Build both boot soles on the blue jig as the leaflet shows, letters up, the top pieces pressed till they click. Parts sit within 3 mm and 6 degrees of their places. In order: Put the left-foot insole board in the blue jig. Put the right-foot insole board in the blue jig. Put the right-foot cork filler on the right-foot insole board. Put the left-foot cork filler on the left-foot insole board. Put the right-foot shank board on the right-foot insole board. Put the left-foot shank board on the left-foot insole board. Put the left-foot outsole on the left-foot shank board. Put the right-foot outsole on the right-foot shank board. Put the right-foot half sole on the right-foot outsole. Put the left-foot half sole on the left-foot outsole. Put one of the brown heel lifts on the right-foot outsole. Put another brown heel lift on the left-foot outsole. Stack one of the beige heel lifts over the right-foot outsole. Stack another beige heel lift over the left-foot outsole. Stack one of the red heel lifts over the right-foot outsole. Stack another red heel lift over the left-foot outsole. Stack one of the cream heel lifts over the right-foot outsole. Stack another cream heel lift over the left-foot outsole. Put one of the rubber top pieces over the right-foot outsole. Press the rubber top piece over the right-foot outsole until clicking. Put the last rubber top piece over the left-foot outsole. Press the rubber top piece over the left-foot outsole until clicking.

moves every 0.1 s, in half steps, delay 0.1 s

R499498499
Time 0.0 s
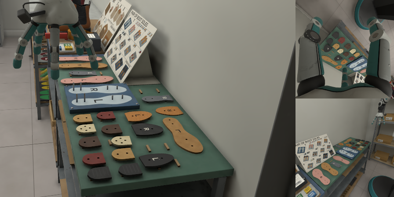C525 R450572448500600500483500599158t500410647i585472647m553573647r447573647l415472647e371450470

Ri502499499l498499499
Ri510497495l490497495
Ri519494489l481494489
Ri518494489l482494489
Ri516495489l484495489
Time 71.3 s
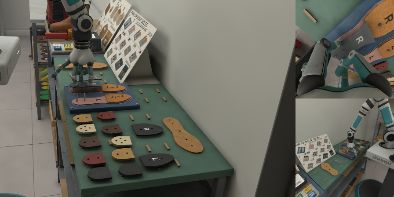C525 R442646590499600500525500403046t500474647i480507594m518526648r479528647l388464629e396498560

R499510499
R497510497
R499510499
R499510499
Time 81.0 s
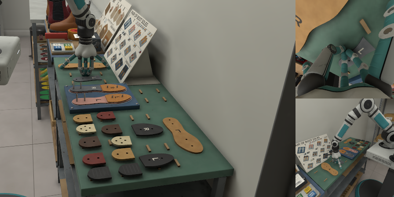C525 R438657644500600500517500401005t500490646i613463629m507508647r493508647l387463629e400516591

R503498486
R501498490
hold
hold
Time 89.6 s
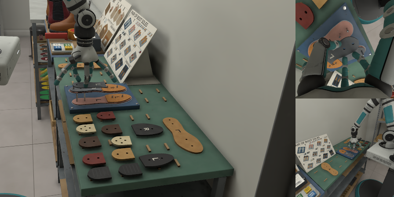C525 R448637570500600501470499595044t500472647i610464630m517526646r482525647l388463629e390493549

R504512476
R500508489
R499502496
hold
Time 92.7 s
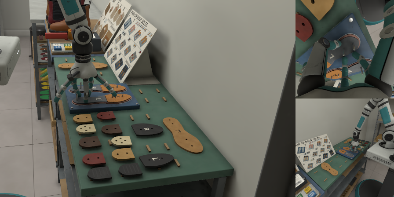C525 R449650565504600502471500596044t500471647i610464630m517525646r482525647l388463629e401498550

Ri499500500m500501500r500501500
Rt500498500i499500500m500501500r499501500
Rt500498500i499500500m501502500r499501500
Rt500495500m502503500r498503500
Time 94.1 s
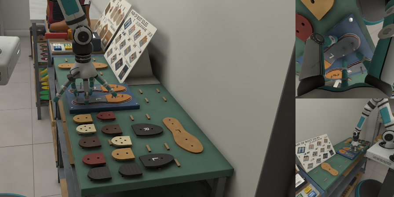C525 R449650565504600502471500596071t500456646i612464629m526535647r475535647l387463629e400498550

R500454497
R507444493500502500500
R537448483501512501500
R568462471501524501500
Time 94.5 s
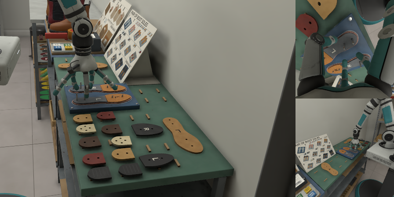C525 R449642565504600502471500596071t500456646i613463629m526535647r475535647l387463629e393494548

R592480461501534501500
R603492455501542501500
R608496452501550501500
R608498452500554503500
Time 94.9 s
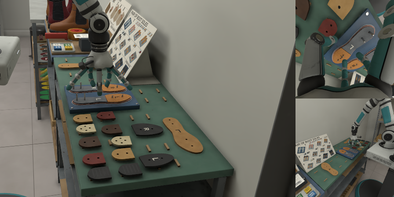C525 R467637558503600502495498600071t500456646i613463629m526535647r475535647l387463629e400497545

R608498452499558501500
R608498452500560500500
R607498454500560500500
R607500454500560500500
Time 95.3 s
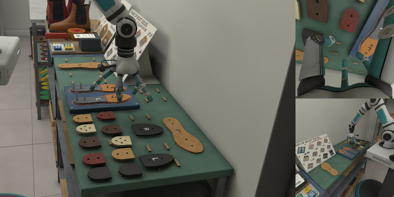C525 R491637547502600501536498593071t500456646i613463629m526535647r475535647l387463629e414505542

R608500455500560500500
R607498454500558500500
R607498454500554500500
R604500454500548500500
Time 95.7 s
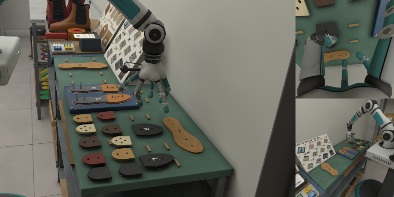C525 R514637538500600501573499568071t500456646i613463629m526535647r475535647l387463629e428518538

R594504461500540500500
R580510467499532499500
R558522475499522499500
R535530484499512499500
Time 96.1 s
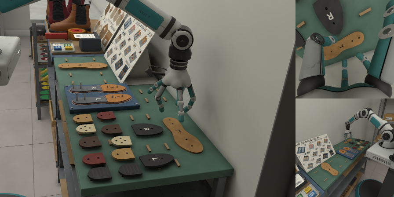C525 R534638529499600501590500543071t500456646i613463629m526535647r475535647l387463629e441535534

R515528493500506497500
R503520497
R497510500
hold
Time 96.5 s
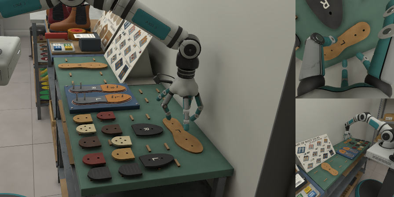C525 R539644527500600500593500537071t500456646i613463629m526535647r475535647l387463629e444543533

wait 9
R497498500
hold
hold
hold
R500510497
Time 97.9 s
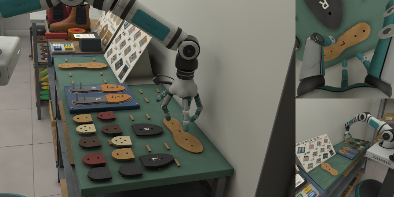C525 R539645527500600500593500537071t500456646i613463629m526535647r475535647l387463629e444543533

R501524496
R504538493500502500500
R504542493
R503536494500502500500
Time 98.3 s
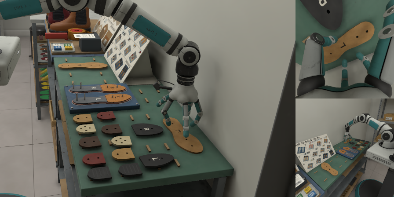C525 R540651526500600500593500536071t500456646i613463629m526535647r475535647l387463629e446547533

R500524497
R497514500
R497506500
R497502500
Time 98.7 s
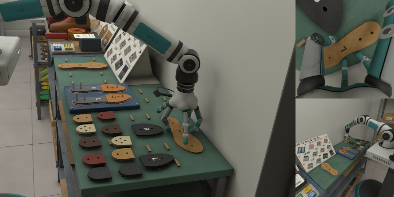C525 R540656526500600500593500536071t500456646i613463629m526535647r475535647l387463629e447551532

hold
hold
hold
Rt500515500i499500500m492490500r506491500l501500500
hold
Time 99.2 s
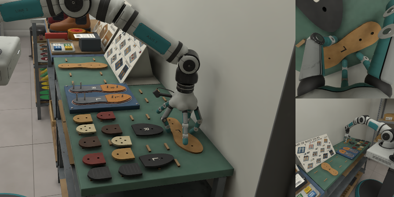C525 R540657526500600500593500536071t500457646i613463629m525535647r475535647l387463629e447552532

hold
Rt500509499m496494499r504495499
Rt500509499m496492499r505493498
Rt500512498m496490497r506490497
Rt500513497m495487496r506488496
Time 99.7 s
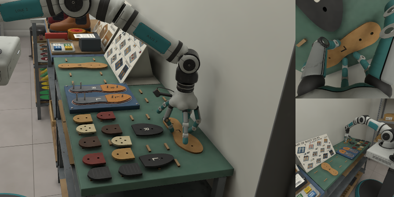C525 R540656526500600500593500536050t500469648i611464630m519528648r480529647l388463629e447552533

Rt500515495m495484494r505486495
Rt500516492m495482492r503484494
hold
hold
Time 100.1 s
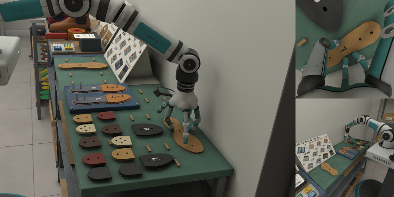C525 R540656526500600500593500536048t500469649i611464630m518527648r483528647l388463629e447552533

hold
R497502500
R497500500
R497496500
R499492499
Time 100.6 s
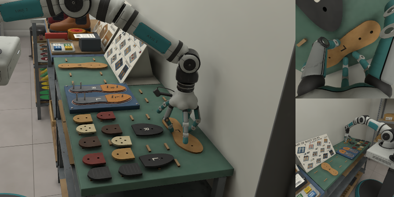C525 R540656526500600500593500536047t500468648i611464630m518525647r484527647l388463629e447552533

R499488499
R497484500
R496476499500498500500
R494468500500496500500
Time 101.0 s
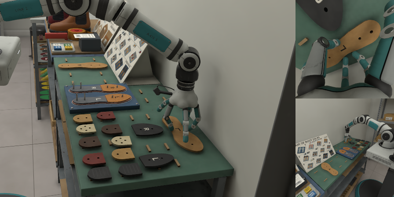C525 R540654526500600500593500536047t500468648i611464630m518525647r484527646l388463629e447550533

R490456504500490500500
R480446512500484500500
R459440522500474500500
R438442532500466500500
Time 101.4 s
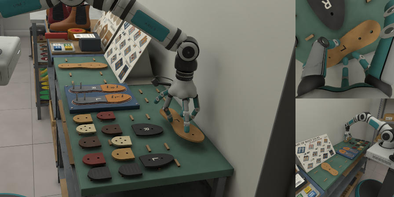C525 R537644527500600500590500545047t500468648i611464630m518525647r484527646l388463629e444543533

R417454542500456500500
R403470551500448500500
R396484555499442501500
R395492556499438501500
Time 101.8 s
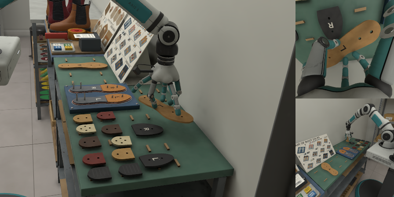C525 R520636537501600500569499572047t500468648i611464630m518525647r484527646l388463629e433523537

R395498556501436501500
R395498556501436501500
R393498555500436503500
R393498555499436501500
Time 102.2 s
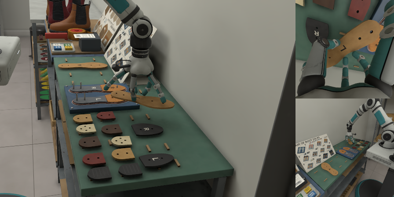C525 R497636550500600500528500596047t500468648i611464630m518525647r484527646l388463629e420510543

R396498555500440500500
R397498553501446501500
R406498548501454501500
R417498542501464501500
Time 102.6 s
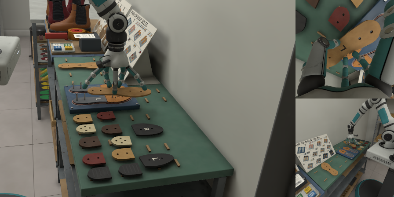C525 R475636562500600500485500599047t500468648i611464630m518525647r484527646l388463629e407501547

R434500533501474501500
R449504526500482500500
R468508516500488500500
R480510509501494501500
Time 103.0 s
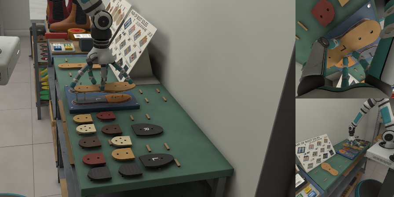C525 R462637569500600500468501595047t500468648i611464630m518525647r484527646l388463629e399497550

R490508502501498501500
hold
hold
hold
hold
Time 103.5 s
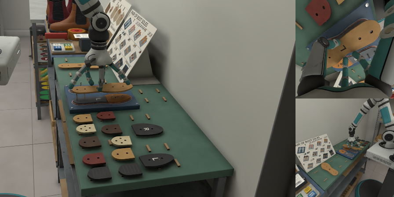C525 R461638570500600500466500594047t500468648i611464630m518525647r484527646l388463629e399497550

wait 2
R499498496
hold
R500498497
hold
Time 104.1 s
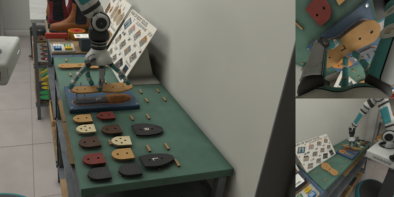C525 R461638570500600500466500594047t500468648i611464630m518525647r484527646l388463629e399497550

hold
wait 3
R497500497
R497504497
R496506499499502499500
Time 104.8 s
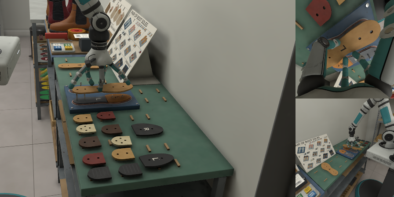C525 R461639570500600500466500594047t500468648i611464630m518525647r484527646l388463629e399497550

R496508499
R496508499499502499500
R499506499
R499506499
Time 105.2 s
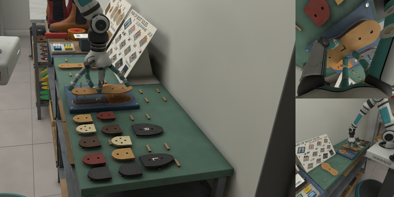C525 R461641570500600499467501594047t500468648i611464630m518525647r484527646l388463629e401498551

R499506496
R499506496
R499508499
R499510499
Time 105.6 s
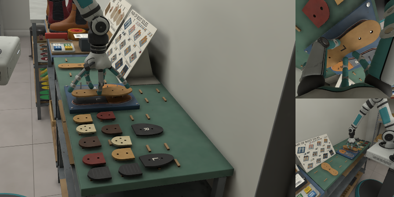C525 R461642570500600499467501594047t500468648i611464630m518525647r484527646l388463629e402498551

R499510499
R500508497
R499508499
R497508497
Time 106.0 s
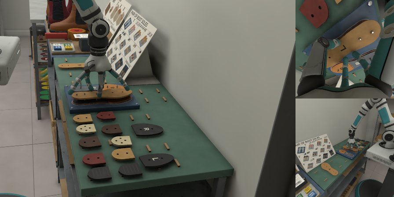C525 R461645570500600499467501594047t500468648i611464630m518525647r484527646l388463629e404500552

R497508497
R500508497
R500508497
R499508499
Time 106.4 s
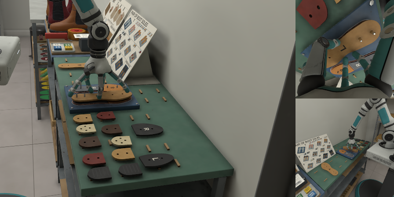C525 R461647570500600499467501594047t500467648i611464630m518525647r484527646l388463629e405501553

R499506499
hold
hold
hold
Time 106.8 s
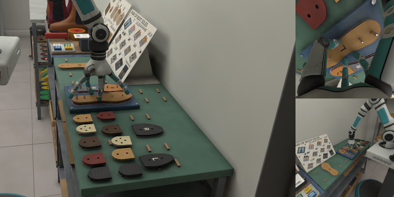C525 R461649570500600499467501595047t500467648i611464630m518525647r484527646l388463629e407501553

Rt500502499m500500499r499500500
Rt500501500i499500500m500500501r501500500
Rt500499500i500501500m500501500r500501500
Ri501500500m501501500r499501500
Rt500498500
R497500497t500496499m503503500r496503500
Rt500494499i501499500m504505500r494505500l499500500
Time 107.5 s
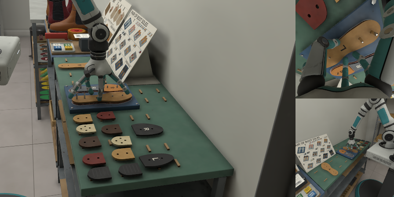C525 R461649570500600499467501594049t500466648i611464630m518526647r483528646l388463629e407501553

Rt500493499m506508500r493507500
Rt500495499m504506500r495505500
Rr497502500
Rr499500500
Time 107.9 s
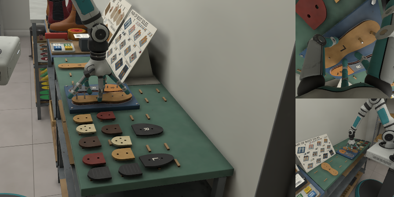C525 R461649570500600499467501594065t500459647i613463629m523532647r477533646l387463629e407501553

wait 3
R499496499
R499494499
R499486499
R497476500
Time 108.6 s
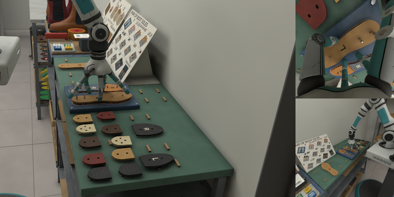C525 R461648570501600499467501594067t500459647i612463629m524533647r476534646l387463629e406501553

R493470513
R485470536
R477474561
R468484581500502500500
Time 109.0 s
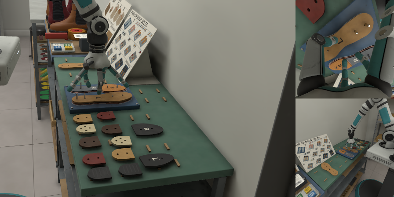C525 R459642575501600499467501594067t500459647i612463629m524533647r476534646l387463629e402499553

R464492594
R461496599
R461498602503500500500
R460498604
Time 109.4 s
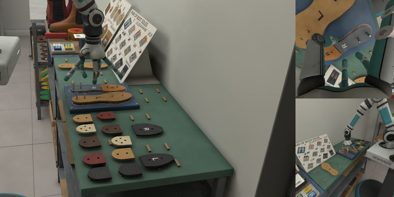C525 R452641596501600498468502595067t500459647i612463629m524534647r476534646l387463629e398499561

R459498602501502501500
R461498602501502501500
R461498602
R461498602504502501500
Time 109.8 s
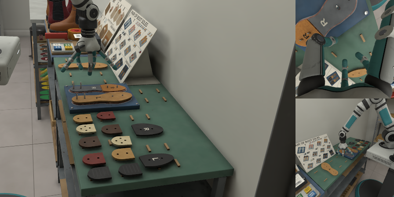C525 R444641619501600498469502595067t500459647i612463629m524534647r476534646l387463629e396501571

R461498602
R461498602
R459498602
R460498604501502501500
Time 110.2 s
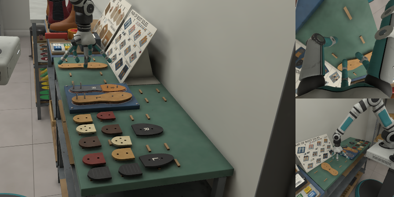C525 R436641641500600500470501595067t500459647i612463629m524534647r476534646l387463629e394505581

R461498599
R464498594
R468502584
R475506568
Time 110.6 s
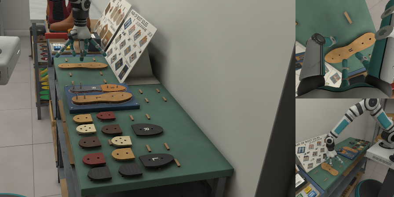C525 R428641663500600499471500596067t500459647i612463629m524534647r476534646l387463629e392512592

R482510547
R489514526
R493512510
R496506501
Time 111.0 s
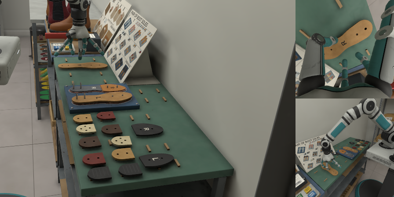C525 R425644672500600500471500596067t500459647i612463629m524534647r476534646l387463629e391518599

hold
hold
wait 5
R500504497500502500500t500497500m502503500r498503500
R500512497t500496500m503503500
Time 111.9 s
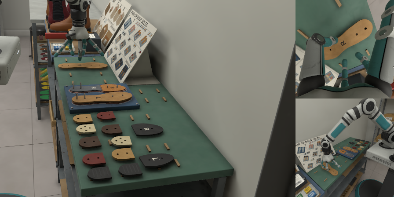C525 R425645672500600500471500596067t500459647i612463629m524534647r476534646l387463629e391519599

R500522500500504500500r498503500
R500530500501506499500
R500532500501506499500
R499530499500504500500
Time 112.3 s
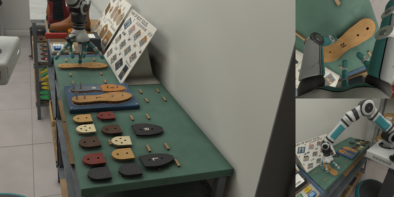C525 R425650673500600500474500597074t500455647i612463629m527536647r474537647l387463629e392521601

R499524499
R499522496
R500514497
R499508499
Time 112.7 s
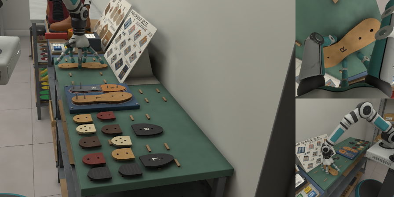C525 R425656673500600500476500597075t500455647i612463629m527536647r473537647l387463629e393524604

hold
hold
hold
Rt500511500i502500498m492490500r504495500l501500500
hold
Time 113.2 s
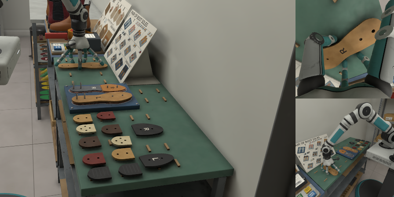C525 R425657673500600500476500597075t500455647i612463629m527536647r474537647l387463629e393525604

Ri501500498
Rt500505500i499500500r502497500
Rt500507499m496493498r502495500
Rt500509498i499500501m495491497r502493499
